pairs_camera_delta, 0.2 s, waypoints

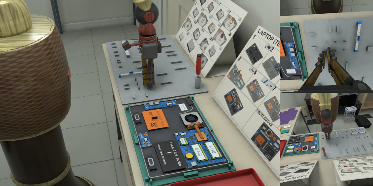R 37 -43 1222, 5 83 55, -19 -53 82, 6. Camera 1539, -5 -83 -56

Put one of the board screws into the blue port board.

position x=+1 y=-11 z=-10 rotation rx=+0.2 ry=-0.8 rz=-0.5 grip=-5
